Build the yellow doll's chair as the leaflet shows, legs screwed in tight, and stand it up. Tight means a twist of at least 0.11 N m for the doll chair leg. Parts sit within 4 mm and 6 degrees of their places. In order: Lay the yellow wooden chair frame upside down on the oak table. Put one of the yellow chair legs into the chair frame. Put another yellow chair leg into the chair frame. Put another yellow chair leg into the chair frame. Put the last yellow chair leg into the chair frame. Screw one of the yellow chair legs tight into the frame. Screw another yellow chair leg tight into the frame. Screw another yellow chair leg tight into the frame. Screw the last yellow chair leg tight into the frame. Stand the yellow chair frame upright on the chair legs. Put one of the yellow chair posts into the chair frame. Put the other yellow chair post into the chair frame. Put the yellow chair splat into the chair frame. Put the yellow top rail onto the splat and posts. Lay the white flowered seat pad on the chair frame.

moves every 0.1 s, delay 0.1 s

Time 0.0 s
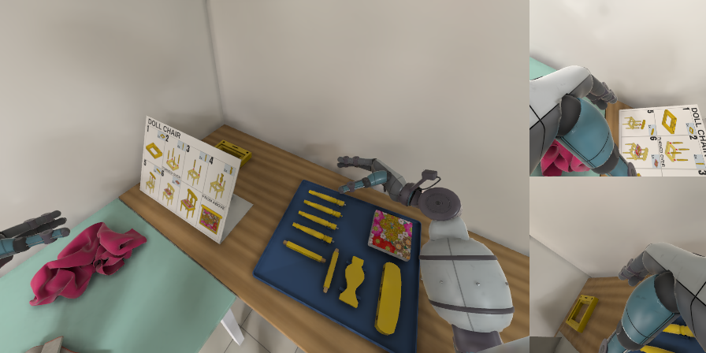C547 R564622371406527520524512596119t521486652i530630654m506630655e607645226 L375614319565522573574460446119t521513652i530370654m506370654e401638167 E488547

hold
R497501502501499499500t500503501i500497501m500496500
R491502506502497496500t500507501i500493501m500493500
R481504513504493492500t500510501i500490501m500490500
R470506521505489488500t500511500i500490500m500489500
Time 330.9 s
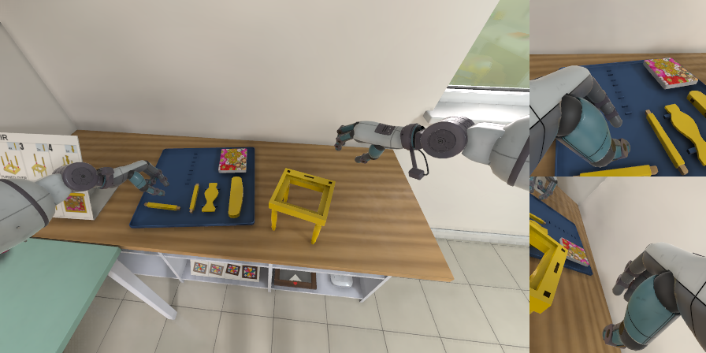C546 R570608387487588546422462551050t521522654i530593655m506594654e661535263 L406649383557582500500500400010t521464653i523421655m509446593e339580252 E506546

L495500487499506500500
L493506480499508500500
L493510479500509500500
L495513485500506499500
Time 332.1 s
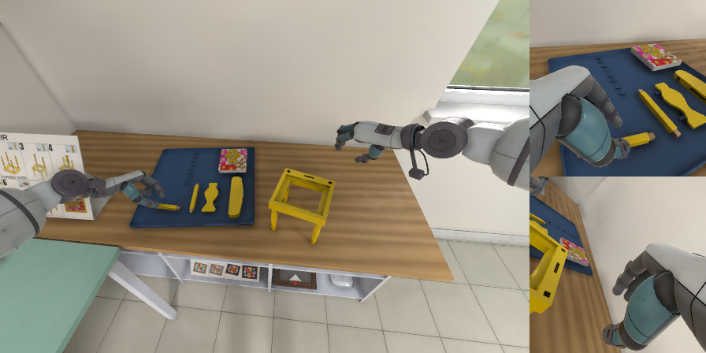C546 R570608387487588546422462551050t521522654i530593655m506594654e661535263 L402654374556582492487499401010t521464653i523421655m509446593e338580247 E506546

L500510500
L500514500
L500515500
L500514500501499499500
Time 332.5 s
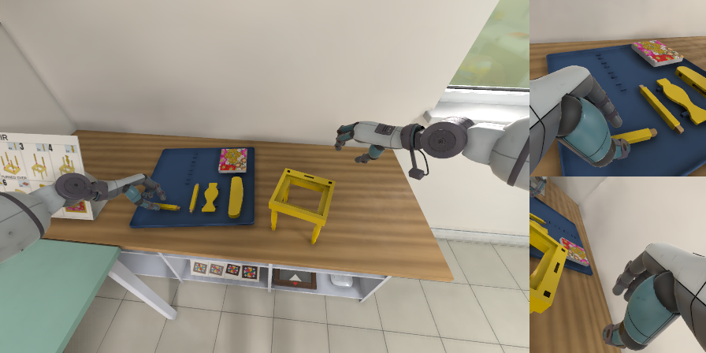C546 R570608387487588546422462551050t521522654i530593655m506594654e661535263 L402659374556582492487499401010t521464653i523421655m509446593e339583248 E506546

L500511499
L500507499
L500503500
hold
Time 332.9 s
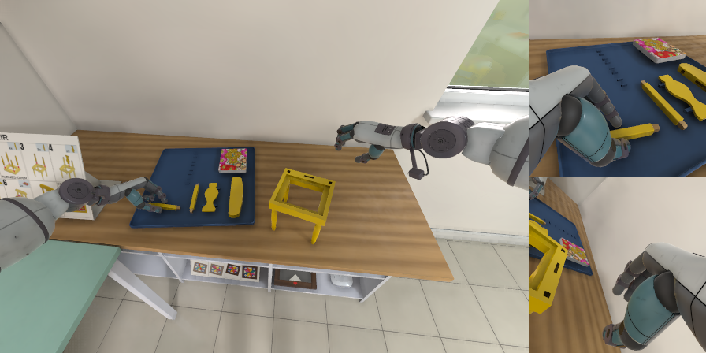C546 R570607387487588546422462551050t521522654i530593655m506594654e661535263 L402662374557582493488500401010t522464653i523421655m509446593e341586247 E506546

hold
Lt499497500i500503500
Lt498495500i500505500
hold
Lt499494500i501505500
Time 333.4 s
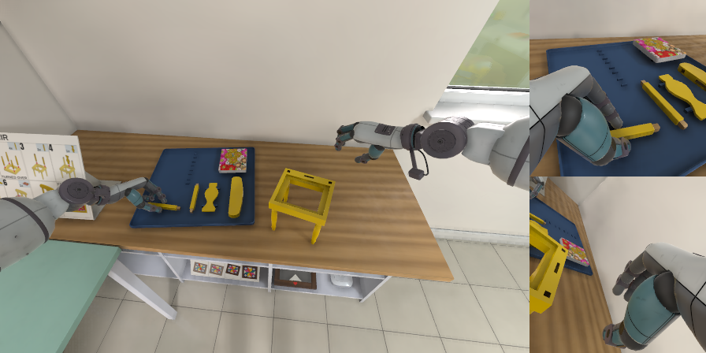C546 R570608387487588546422462551050t521522654i530593655m506594654e661535263 L402662374557582493487500401007t523463654i524424655m509446593e341586247 E506546

Lt499493499i501505500
Lt499492499i501505500
Lt498491499i500505500
Lt499493498i500503499
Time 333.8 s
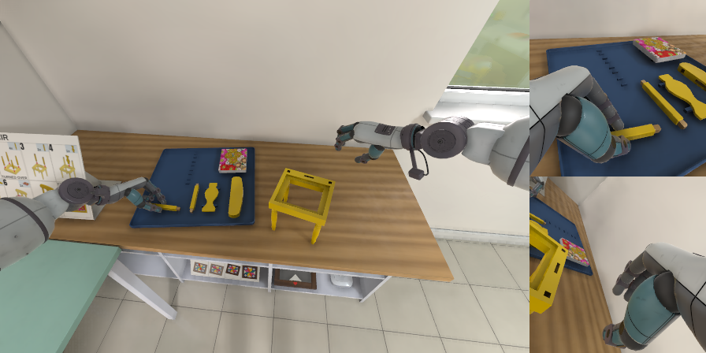C546 R570608387487588546422462551050t521522654i530593655m506594654e661535263 L402662374557582492487500401004t523461654i524428655m509446593e341586247 E506546

Lt499489496i501507497m500500497
Lt500485495i502511496m500501496
hold
Lm500500496
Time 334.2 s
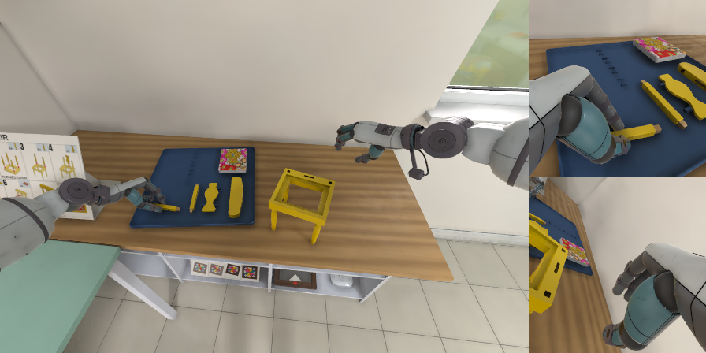C546 R570608387487588546422462551050t521522654i530593655m506594654e661535263 L402662374557582492487500401002t523460654i524430655m509446589e341586247 E506546

Lm500500496
Lm500500496
Lm500500496
L501499501500500500500
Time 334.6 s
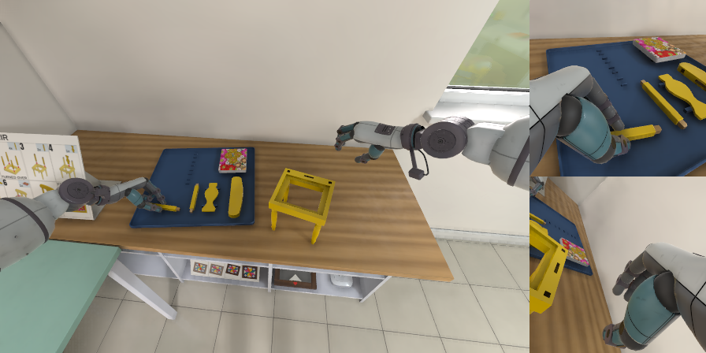C546 R570607387487588546422462551050t521522654i530593655m506594654e661535263 L402662374557582493487500401002t523460654i524430655m509446585e341586247 E506546

L500493500500501500500m500500496
L501483501500501500500e494486502
L502473500501501501500t501490497i501507497m500499497
L511467500503503502500t501493498i500505498
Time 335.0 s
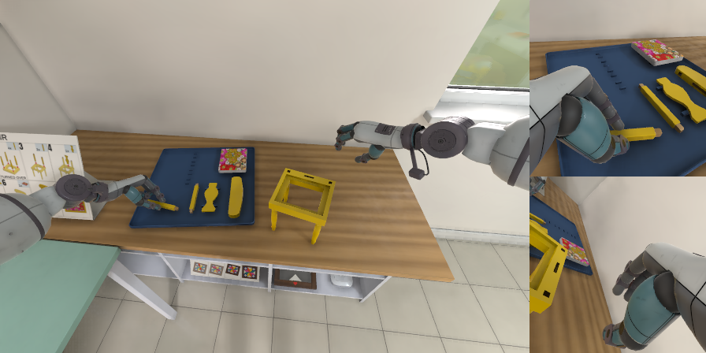C546 R570607386487588546422462551050t521522654i530593655m506594654e661535263 L402657374557582492487500401001t521459653i524429655m509446581e340583247 E506546

L523467500507507504500m500499500
L535467501511510507500t501494499m500499501
L543467502514513509500
L548467502515514509500
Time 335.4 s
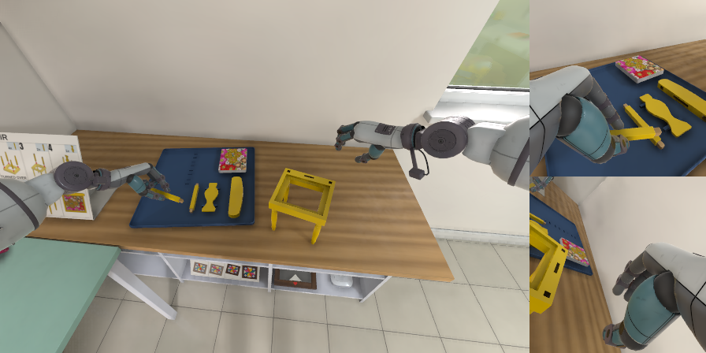C546 R570607386487588546422462551050t521522654i530593655m506594654e661535263 L413643374549587496475510404002t521459653i524428655m509445580e337577248 E506546

L550468502515514509500
L549468502515514509500
L549468501515515509500
L549468501515515509500
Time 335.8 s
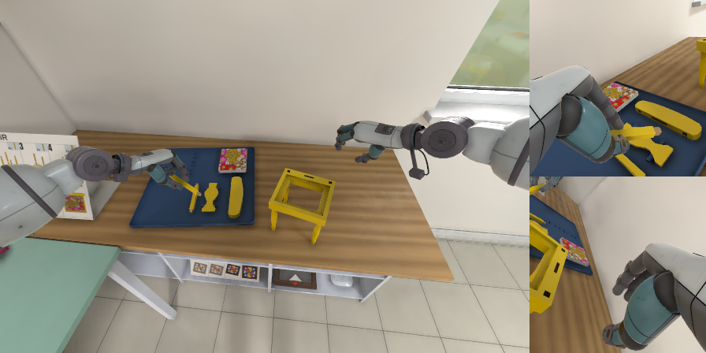C546 R570607386487588546422462551050t521522654i530593655m506594654e661535263 L433630375537593507454525415002t522459654i524428655m509445581e339579254 E506546

L549468501516514509500
L549469501516514509500
L549469501515515509500
L549470501515515509500e520511531
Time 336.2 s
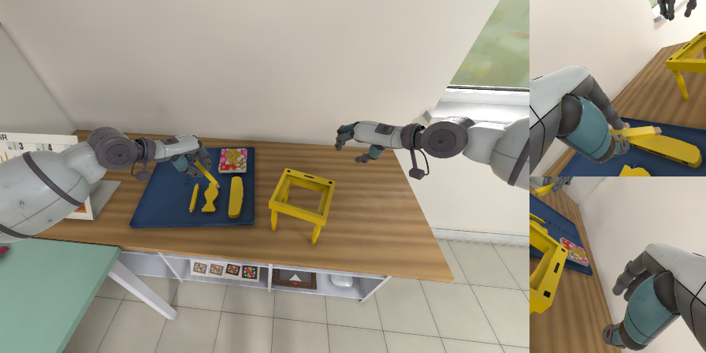C546 R570607386487588546422462551050t521522654i530593655m506594654e661535263 L454617376526594522433534434002t522459654i524428655m509445581e345585263 E506546

L549472500515514509500
L550477497515514509500t502493498m500500501
L553484494515514508500
L555489493515514508500
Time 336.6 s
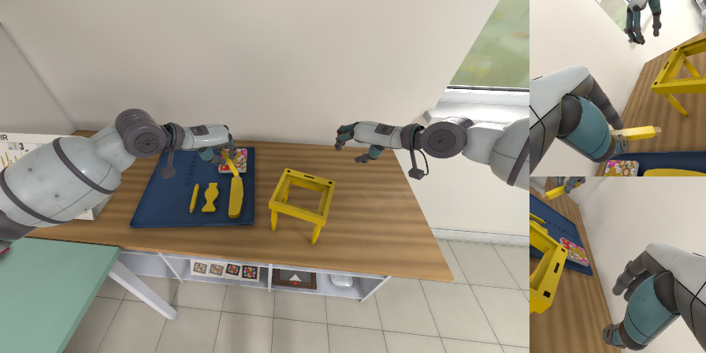C546 R570608387487588546422462551050t521522654i530593655m506594654e661535263 L474607377519591537417535457002t522459654i524428655m509445581e354591276 E506546

L556493491514514507500i501507498
L556496491514514507500i501506498
L556497491514514508500
L556496490514514508500
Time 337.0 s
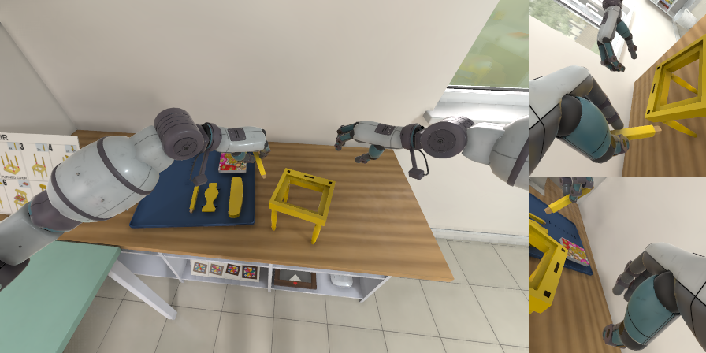C546 R570608387487588546422462551050t521522654i530593655m506594654e661535263 L498604374519583552407532483002t522459653i524428655m509444581e368598288 E506546

L556496490514514507500i501507498
L556496490514514507500t501492498i501509498m500500499
L555496491514514508500t502490497i502510497m500500498
L555496491514514508500t502489497i502511496
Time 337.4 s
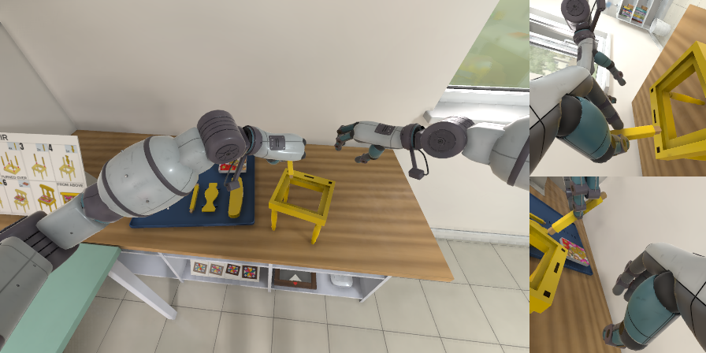C546 R570608387487588546422462551050t521522654i530593655m506594654e661535263 L521601371521574564403522507002t522459653i524428655m509444581e383602301 E506546

L555497491514514507500t502488497i502512496m500500498
L553498492513513507500t502487497
L548500492512512506500
L536506494509509505500
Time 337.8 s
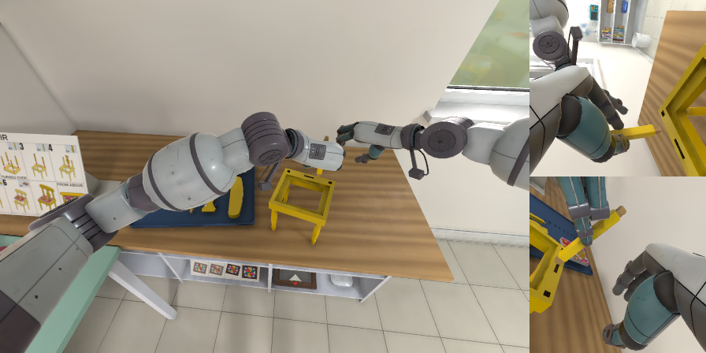C546 R570608387487588546422462551050t521522654i530593655m506594654e661535263 L544600368527562573405507529002t523458654i524428655m509444579e400601312 E506546

L521514496506506503500
L509516498
L502514499t501490497i501511496
L500507500t501493498i501508498
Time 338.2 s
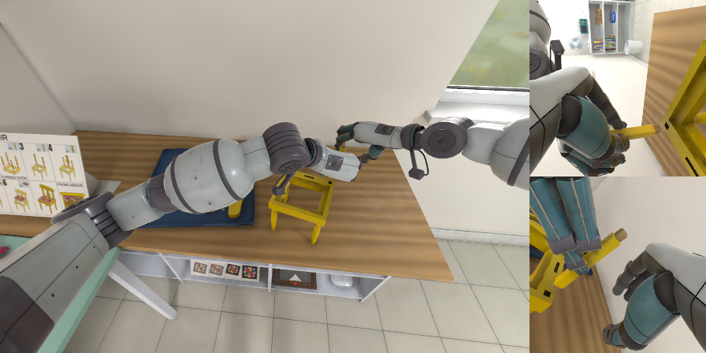C546 R570608387487588546422462551050t521522654i530593655m506594654e661535263 L553605367530558576407501536001t523458654i524428655m509444579e408602315 E506546

Lt501495498i501506498m500500501
Lm500500502
hold
Lt501494499m500500502
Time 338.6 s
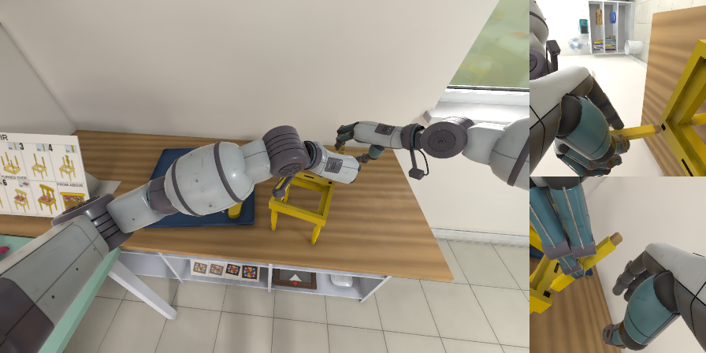C546 R570608387487588546422462551050t521522654i530593655m506594654e661535263 L553606367530558576407501536002t523459653i524428655m509445580e408603315 E506546

L499501500
L498502500500501498500
L498503500499502497500
L498503500499502497500
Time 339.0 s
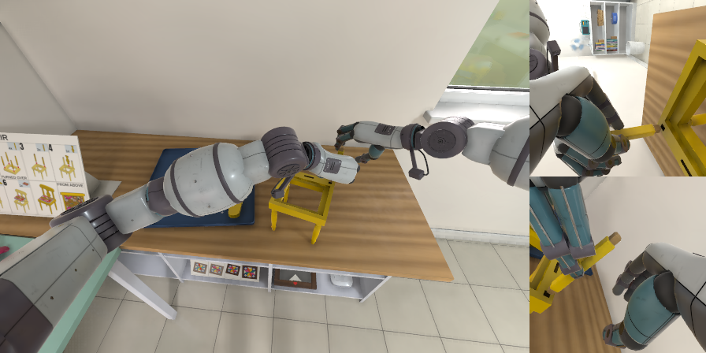C546 R570608387487588546422462551050t521522654i530593655m506594654e661535263 L553607367532558576407502537003t523459654i524428655m509445581e407604314 E506546

L499502500499501497500
L500502500
L500502500
L500502500
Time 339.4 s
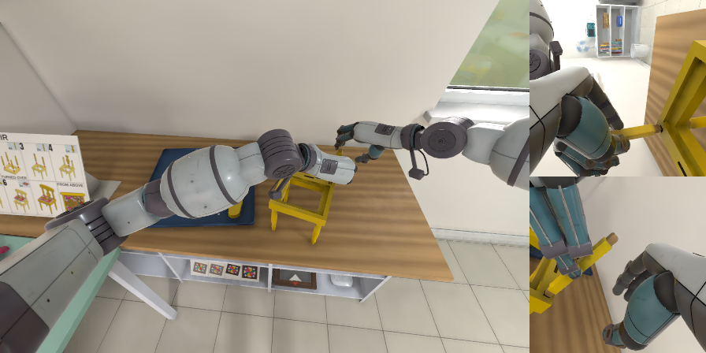C546 R570608387487588546422462551050t521522654i530593655m506594654e661535263 L552608367534557574408506538003t523459654i524428655m509445581e405604313 E506546

L500502500
L500502500
L500502500
L500503500
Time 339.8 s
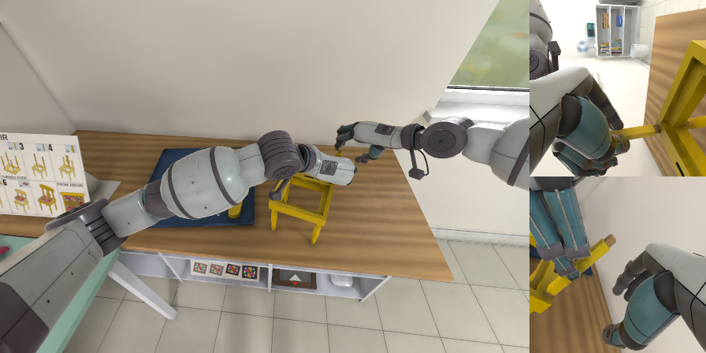C546 R570608387487588546422462551050t521522654i530593655m506594654e661535263 L552609367534557574408506538003t523459654i524428655m509445581e405605312 E506546

hold
hold
hold
L500501500500499500500
L501503500500497500500
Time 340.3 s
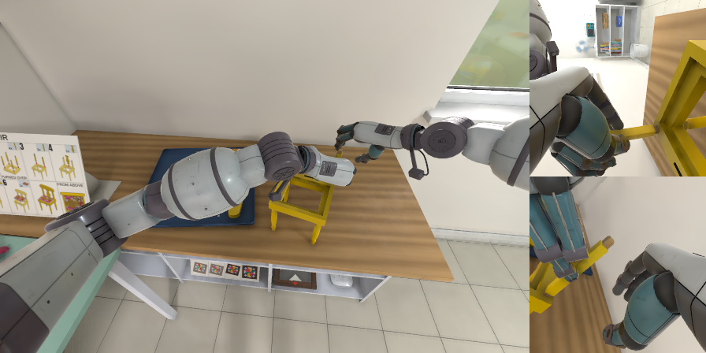C546 R570608387487588546422462551050t521522654i530593655m506594654e661535263 L552609367534557574408506538003t523459654i524428655m509445581e405605312 E506546

L501504500
L500503500
L499503500
L500504500t501495499i501505499
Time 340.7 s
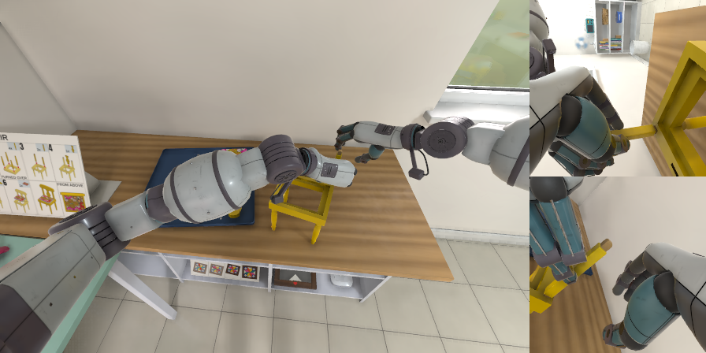C546 R570608387487588546422462551050t521522654i530593655m506594654e661535263 L552610367532557575407506536003t523459654i524428655m509445581e406607311 E506546

Lt500498500i500502500
Lt500501500i500499500
hold
Lt500501500
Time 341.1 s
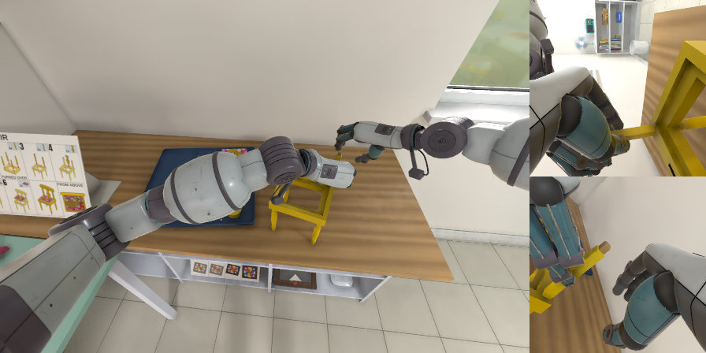C546 R570608387487588546422462551050t521522654i530593655m506594654e661535263 L553611367532557575407506536004t522460654i524427655m509444581e406607311 E506546

Lt500501500i500499500
Lt500503500i499497500
Lt500506500i499492500m500500503
Lt500504500m500501506
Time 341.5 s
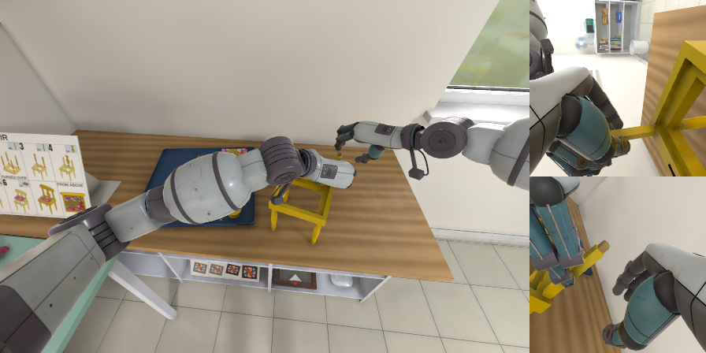C546 R570608387487588546422462551050t521522654i530593655m506594654e661535263 L552611367532557575407506536007t522462654i524425655m509444582e406607311 E506546

Lt499502499m500499505
Lm500499504
Lm500500503
Lm499500503
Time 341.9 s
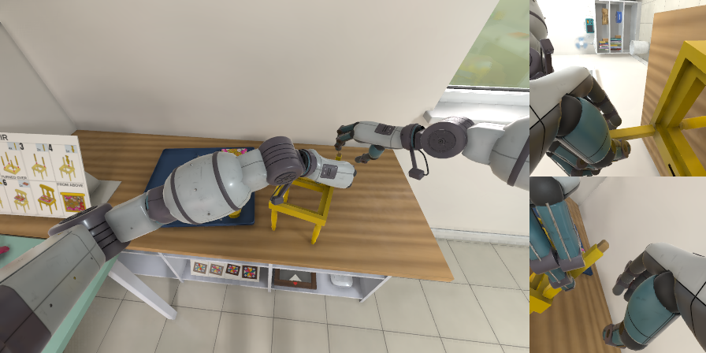C546 R570608387487588546422462551050t521522654i530593655m506594654e661535263 L552611367532557575407506536014t522465653i523419655m509444588e406607311 E506546

hold
Lm500500502
hold
Lm500501502
R499499501
R496498505500501500500 L498498497m500501502
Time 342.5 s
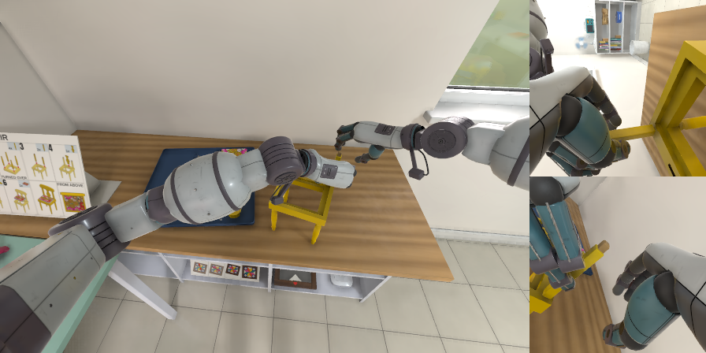C546 R570608387487588546422462551050t521522654i530593655m506594654e661535263 L552611367532557575407506536013t521465653i523418655m509445592e406607311 E506546

R491496510500502500500 L496495493500500501500
R486492516500503501500e492498516 L494491489
R483489520501505502500e492510516 L493488487500499500500
R481489521502506502500 L491488488498498499500t500499500i500502500
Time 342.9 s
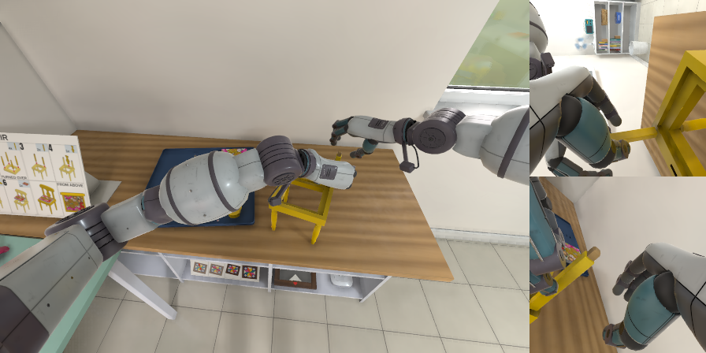C546 R565605392487588546425461553050t521522654i530593655m506594654e659534267 L551609363532558575407505535013t521465653i523418655m509446593e405607311 E506546

R478487525504508502500 L487486494493494497500t500498500i500503499m500500499
R476485527504508502500 L481484503489490496500t501494499i501507498m500500497
R482489522503507502500 L475484513484486494500t499500500i500501500m500499500
R488491515503504501500 L472485520481483492500t500497499i500503499m500500499
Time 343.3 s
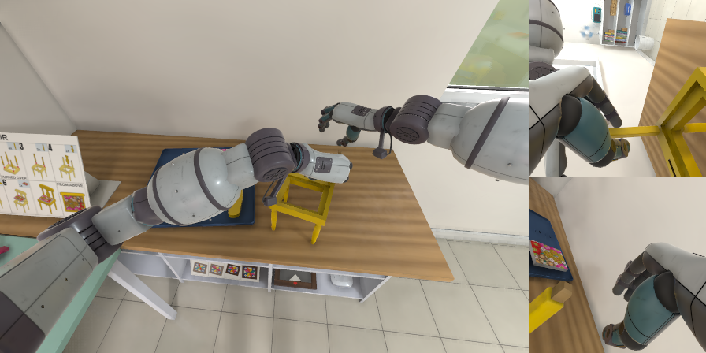C546 R556600402489586550431457559050t521522654i530593655m506594654e655543275 L544603362527565571404513524007t522462653i524423654m509446591e402607309 E506546

R495496506502502501500 L472486522480482492500t500494499i501506499m500500496
L473487522480481492500t500501501i500498501m500500501
L472488522481480493500
L472490521482480493500i499494501m500500503
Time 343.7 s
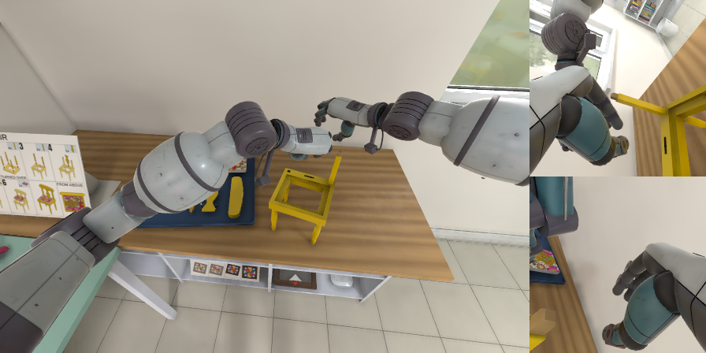C546 R554598404490585552434456560050t521522654i530593655m506594654e653547277 L532598371519581555404527492005t522460653i524424654m509446591e400607308 E506546

R500500501 L471492521483479493500t500502500m500500501
L470493520483479493500
L470494520483479494500
L470495519484478494500
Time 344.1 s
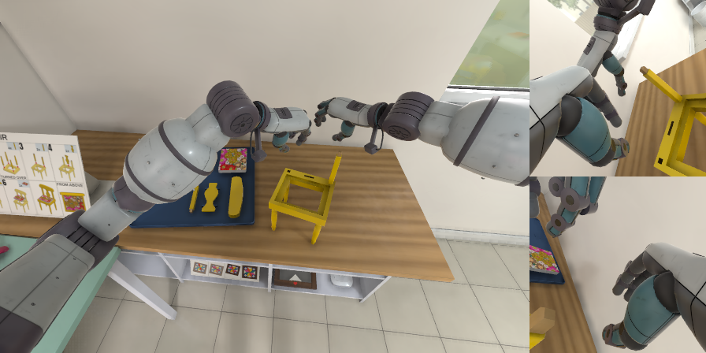C546 R554598404490585552434455560050t521522654i530593655m506594654e653547277 L519595378514592537415531458010t521463653i523420655m509446593e400608307 E506546

L470499518485477494500
L470502516486476494500
L470503515487475495500
L469505514488475495500
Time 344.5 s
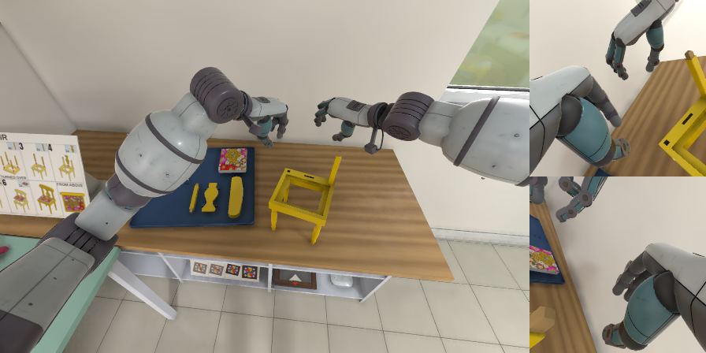C546 R554598404490585552434455560050t521522654i530593655m506594654e653547277 L506595385514597520437525426010t521464653i523420655m509446593e399609306 E506546

L469507514489475495500
L468508513490474495500
L468511510492474495500
L468514508493473496500
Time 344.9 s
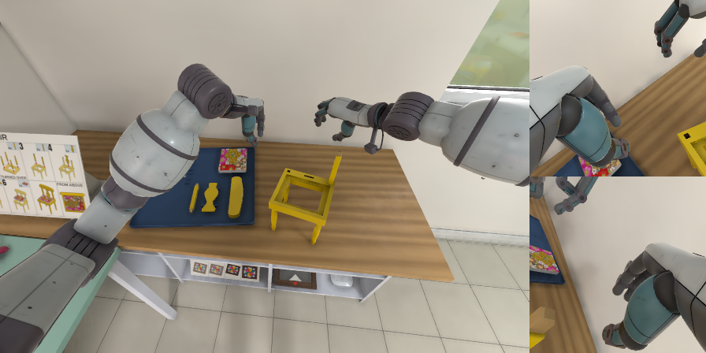C546 R554598404490585552434455560050t521522654i530593655m506594654e653547277 L493597390518598510471515406010t521464653i523420655m509446593e399612303 E506546

L468517506494473496500
L469517505496473496500
L469520504496472496500e499511486
L469521503497472496500
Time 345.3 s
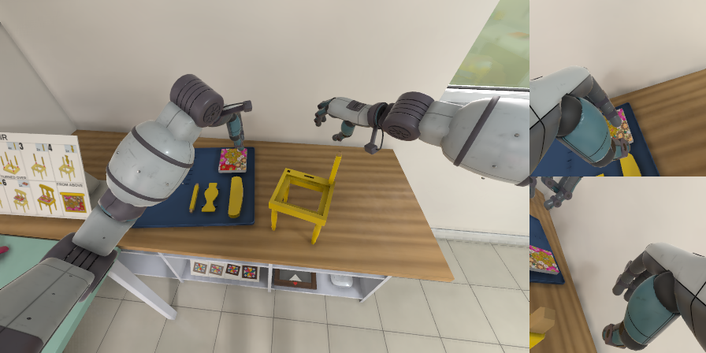C546 R554598404490585552434455560050t521522654i530593655m506594654e653547277 L479604392522597509510507401010t521464653i523420655m509446593e399617298 E506546

L468522501499472497500
L469526498501472497500
L470527496502472497500
L471528495503472496500
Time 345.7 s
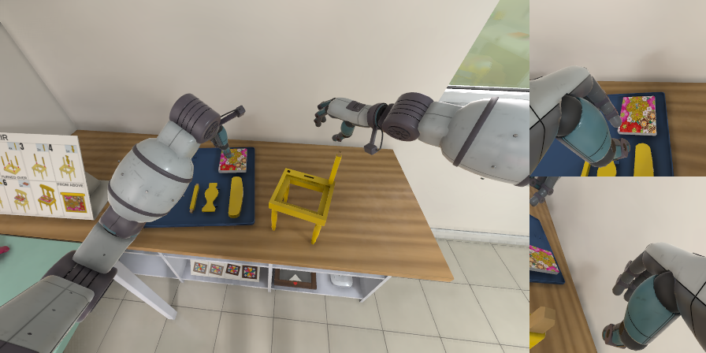C546 R554598404490585552434455560050t521522654i530593655m506594654e653548277 L466614393524596517549503413010t521464653i523420655m509446593e399624290 E506546

L471528494504473497500
L471529493504473497500e505518477
L471529492505472497500e506518476
L472531489506472497500e509519473
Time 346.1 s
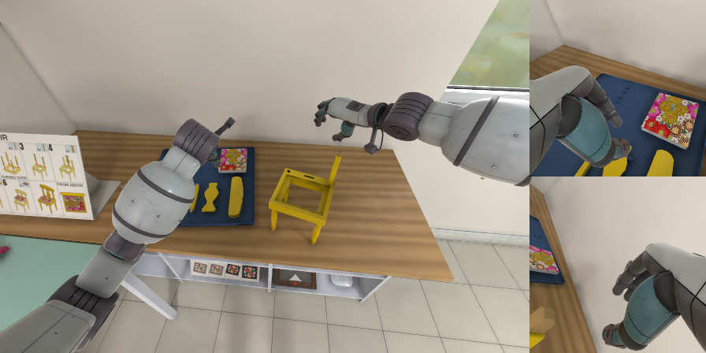C546 R554598404490585552434455560050t521522654i530593655m506594654e653547277 L453625391521593531579502439010t521464653i523420655m509446593e401632280 E506546

L473532487507473497500e510519471
L473532486508473498500
L473533486509473498500
L475533487509474498500
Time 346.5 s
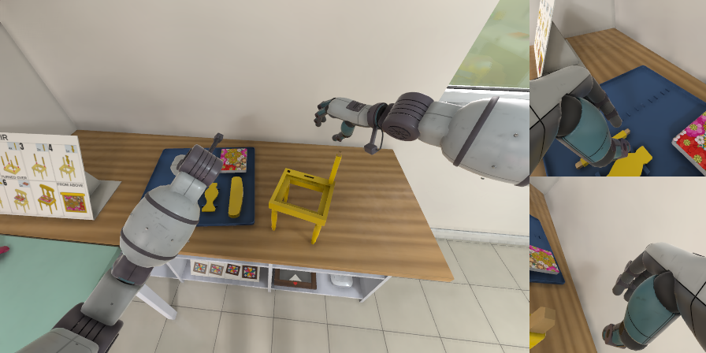C546 R554598404490585552434455560050t521522654i530593655m506594654e653548277 L441638386511587547597502474010t521464653i523420655m509446593e405640268 E506546

L479534489507478498500e514513477
L484533491505483499500e511510483
L491526495503490500500e507506488
L497519498
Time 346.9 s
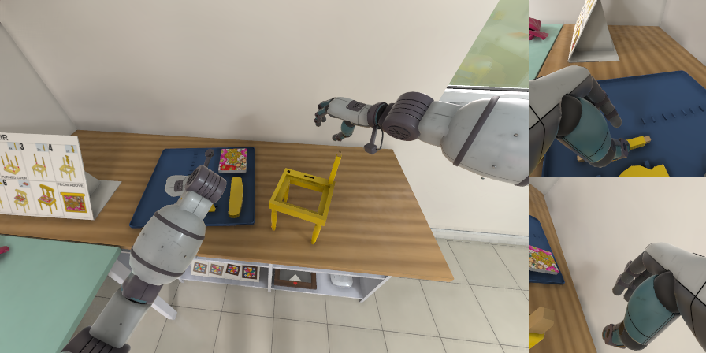C546 R554598404490585552434455560050t521522654i530593655m506594654e653547277 L432651382499582557600499503010t521464653i523420655m509446593e411646258 E506546

L500507501
hold
hold
hold
L500502500
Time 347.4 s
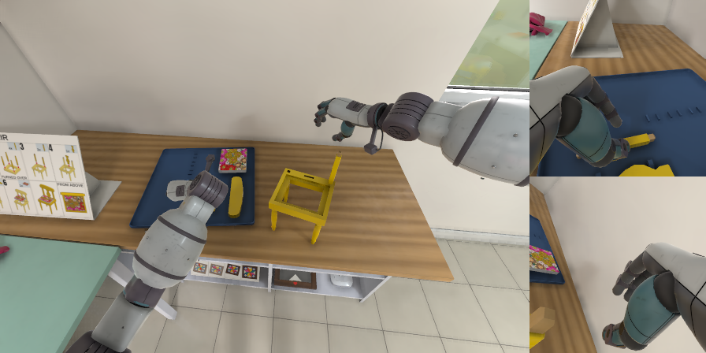C546 R554598404490585552434455560050t521522654i530593655m506594654e653548277 L431655383498582557600499504010t521464653i523420655m509446593e412647256 E506546

L500505500
L501510499
L501514499
L501516499
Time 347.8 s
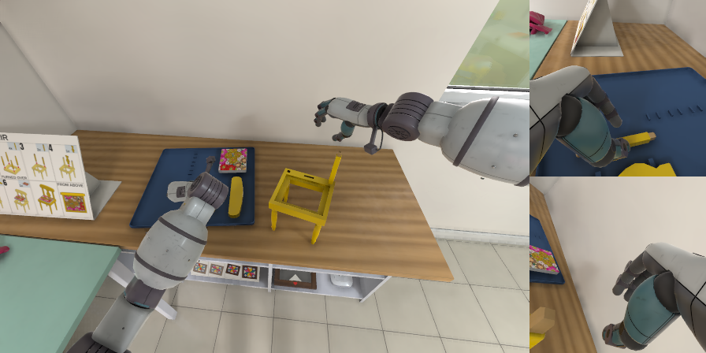C546 R554598404490585552434455560050t521522654i530593655m506594654e653548277 L432657383498582557600499504010t521464653i523420655m509446593e412647255 E506546

L500514500501500501500
L500510500
L501507500
hold
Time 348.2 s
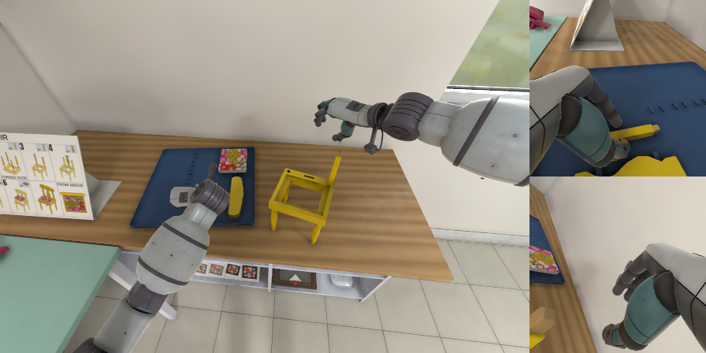C546 R554598404490585552434455560050t521522654i530593655m506594654e653548277 L432662382497582558600500504010t521463653i523420655m509446593e413648253 E506546

L500504500
Lt499500500i500501500
Lt498497500i500504500
Lt498497500
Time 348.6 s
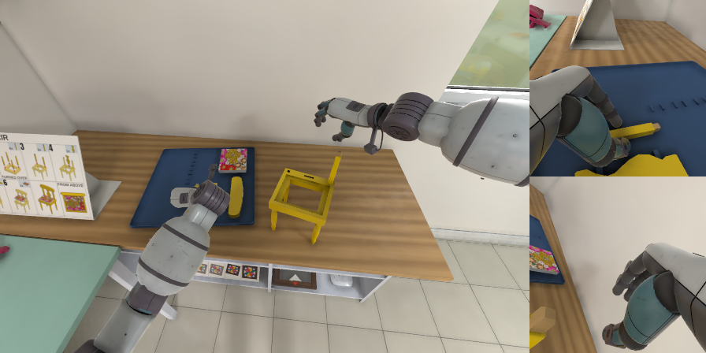C546 R554598404490585552434455560050t521522654i530593655m506594654e653548278 L432663382498581558600500504009t523462653i523421655m509446593e413648253 E506546

Li500504500
Lt499496500i501504500
Li501504500
Lt499495500i501504500
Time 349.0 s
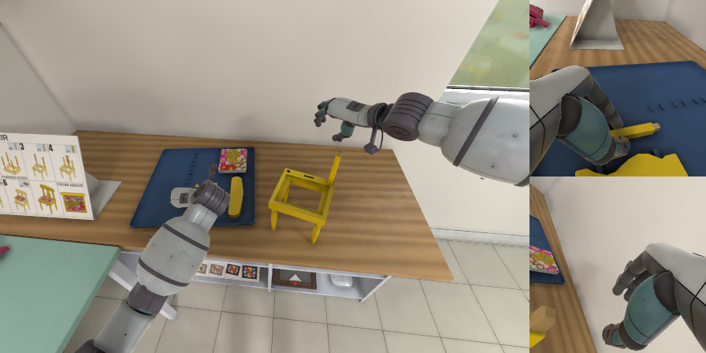C546 R554598404490585552434455560050t521522654i530593655m506594654e653548278 L432662382498581558600500504005t523461653i524426655m509446593e413648253 E506546

Lt499494500i500502500
Lt499496499i500502499
Lt499492497i500506498m500500497
Lt500488496i502511497m500501496
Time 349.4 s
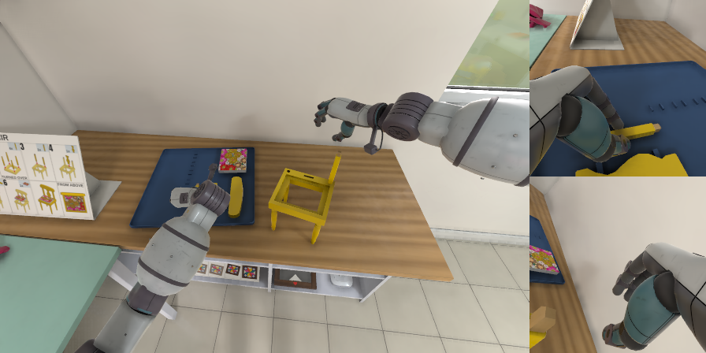C546 R554598404490585552434455560050t521522654i530593655m506594654e653548278 L432662382498581558600500504003t523460654i524427655m509446593e413648253 E506546

Lt500487496i502510497
Lt500487496i502510497m500500496
Lm500500496
Lm500500496
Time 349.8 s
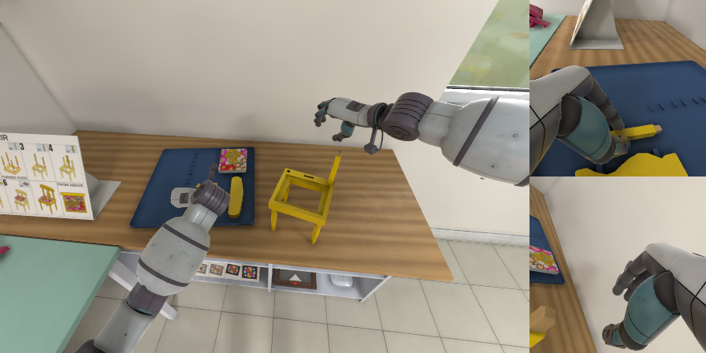C546 R554598404490585552434455560050t521522654i530593655m506594654e653548278 L432662382498581558600499504002t523460653i525429655m509446587e413648253 E506546

Lm500500496
hold
L498502501m500500496
L499497501499500500500e496498503
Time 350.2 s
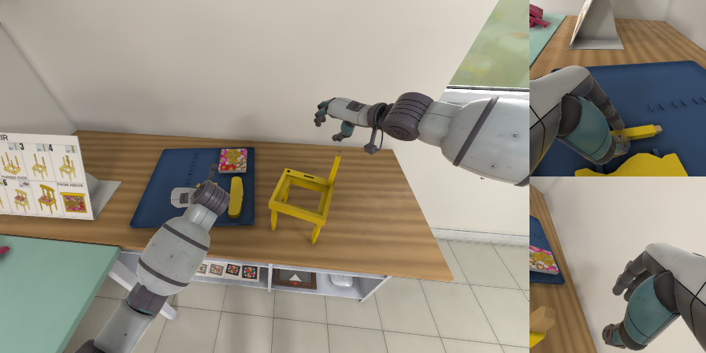C546 R554598404490585552434455560050t521522654i530593655m506594654e653548278 L432662382498581558600500504002t523460653i525429655m509446583e413648253 E506546

L500490500t500487497m500499497e497498506
L501480500t501489497i501508497e498497508
L503473499500502502500t501493498i500505498m500498498e497496509
L507472499501506506500t501495499i500504499m500499500e491494508
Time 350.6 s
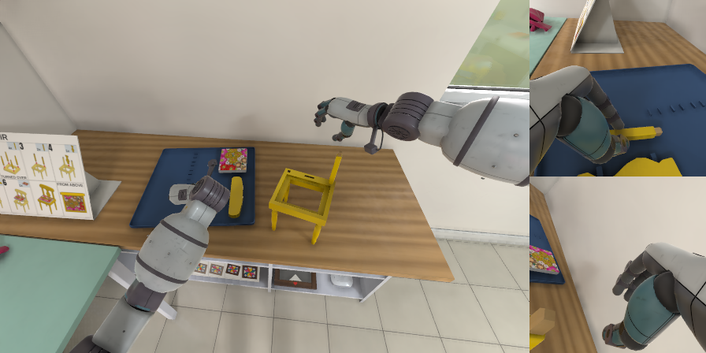C546 R554598404490585552434455560050t521522654i530593655m506594654e653548277 L433657382498582558600500504001t522458653i525428655m509445579e412648254 E506546

L511478498501510511500m500500501
L515482498501515516500t501494499i501506498
L519484497502518518500t501495499i501506498
L521487496502520519500t501493498i501507498e471487501
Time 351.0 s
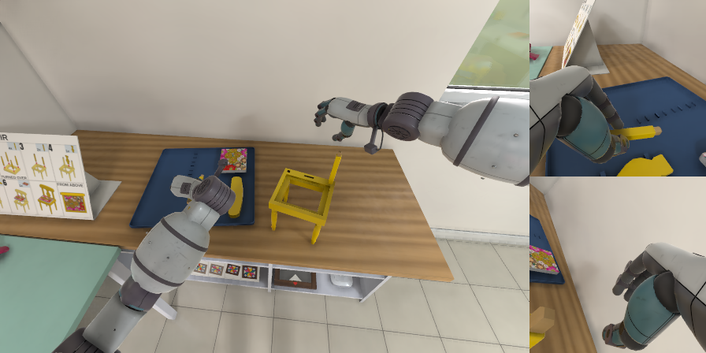C546 R554598404490585552434455560050t521522654i530593655m506594654e653548277 L438647381493580559597518487002t522459653i524428655m509445580e407645257 E506546

L521487496502520520500t501492498i501508498e469485502
L520486497502520520500t501491497i501509497m500500499e470484504
L520487497502520519500t501490498i501510497
L520488497502520519500t502489497i502511496
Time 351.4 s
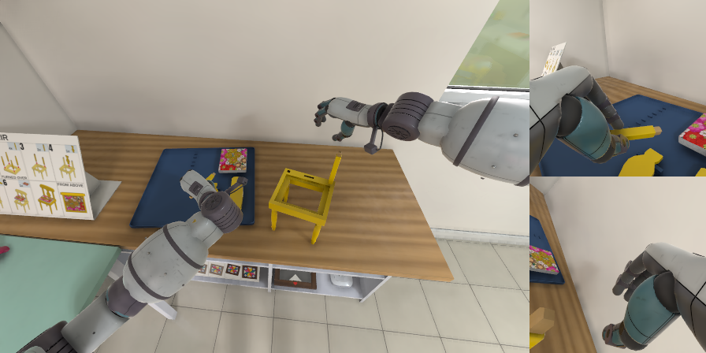C546 R554598404490585552434455560050t521522654i530593655m506594654e653548277 L446641380487576564581545462002t522458653i524428655m509445580e395639258 E506546

L521487496502521520500t502488497
L520486496502521520500i502511496e471479506
L520486496502521519500m500499499e471477508
L520487497501520519500e472477508
